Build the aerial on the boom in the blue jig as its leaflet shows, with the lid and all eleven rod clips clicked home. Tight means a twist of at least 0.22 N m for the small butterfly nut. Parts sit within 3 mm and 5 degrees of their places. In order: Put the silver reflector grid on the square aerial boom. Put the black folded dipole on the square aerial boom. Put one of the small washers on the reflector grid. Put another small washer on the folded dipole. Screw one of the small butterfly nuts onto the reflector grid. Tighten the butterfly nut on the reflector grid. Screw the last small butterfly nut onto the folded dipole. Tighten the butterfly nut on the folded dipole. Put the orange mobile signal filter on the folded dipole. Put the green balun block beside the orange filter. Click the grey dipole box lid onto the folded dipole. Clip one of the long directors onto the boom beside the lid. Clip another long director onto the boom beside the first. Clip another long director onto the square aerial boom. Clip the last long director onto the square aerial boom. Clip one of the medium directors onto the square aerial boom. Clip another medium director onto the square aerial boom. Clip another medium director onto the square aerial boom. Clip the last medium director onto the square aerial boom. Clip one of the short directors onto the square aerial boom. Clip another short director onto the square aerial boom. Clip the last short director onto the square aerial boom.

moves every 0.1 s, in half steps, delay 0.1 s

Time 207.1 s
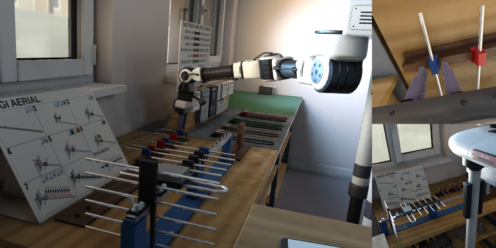C511 R499584639491600504466500406029e577510587

R500508500
hold
hold
R500500500498500501471
hold
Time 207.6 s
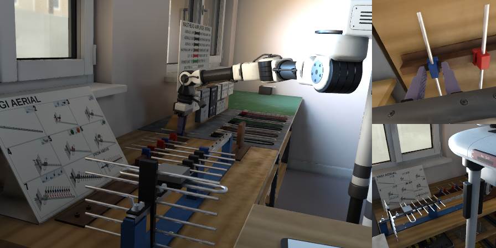C511 R498586639491600504466500406029e577511586

hold
hold
hold
hold
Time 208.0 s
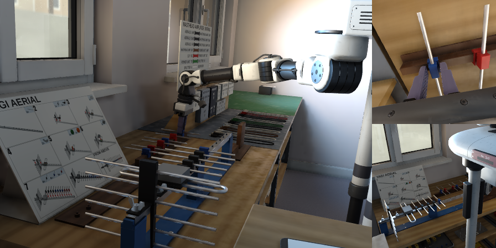C511 R499586639491600503466500406016e577512586

hold
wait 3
R500488500
R500474497500498500500
R502458486500492500500
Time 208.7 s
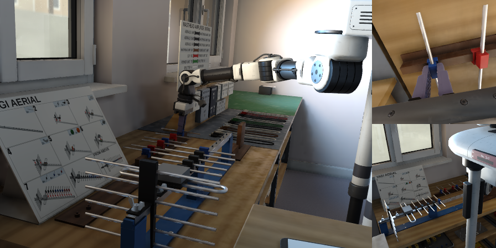C511 R498585639491600503466500406013e577511587

R505448471500480500500
R508440438500454500500
R514440406500432500500
R518446383499418498500
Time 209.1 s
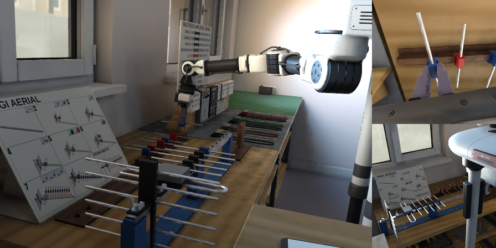C511 R500574630490599502489501401013e583505588

R519452374497410500500
R518460370497406500500
R521466370497406500500
R521470370497408500500
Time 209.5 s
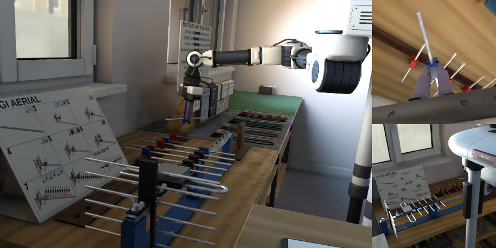C511 R504564604491600496551501414013e596497589

R521472370497408500500e514494499
R518476370499406498500e507496500
R520478371499406498500e497496500
R520480371497406500500e487498500
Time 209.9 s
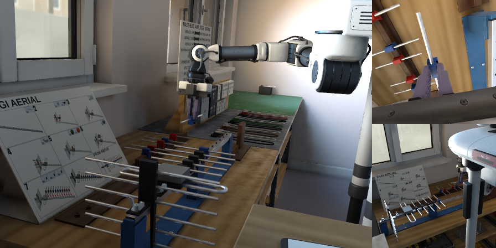C511 R508558577496600492593501464013e600495589

R521484373497406500500
R520486371497408500500
R521488373499408498500
R521492373499408498500
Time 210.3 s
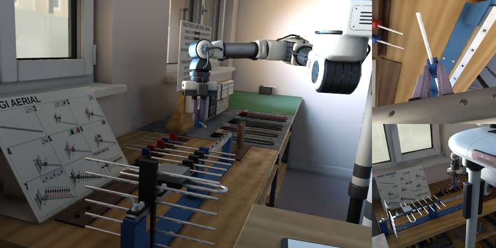C511 R513555551503600491596500529013e596494588

R521498376497408500500
R519504380497410500500
R517510388498416501500e419516487
R514520413498436501500
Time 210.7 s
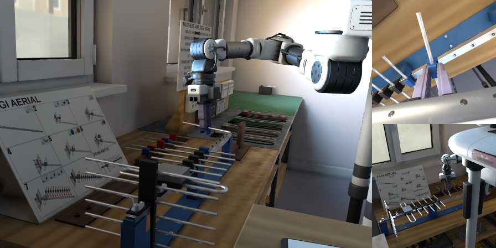C511 R517555525508600495557500582013e583494587

R509528443497458500500
R506520472499480498500
R503508490
hold
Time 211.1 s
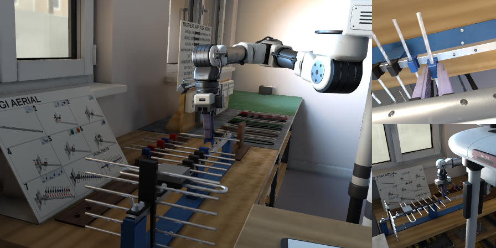C511 R519559515510599497533500594013e572497585

hold
R498514501
R498528501500502500500
R498530501
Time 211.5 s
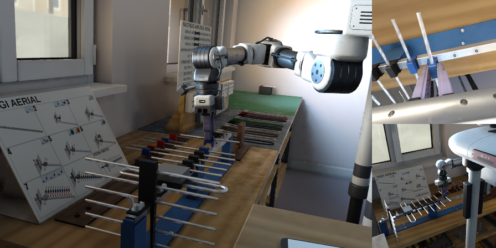C511 R519561515510599496534500594013e572498585

R500524500
R500520500
R500520500
R500520500
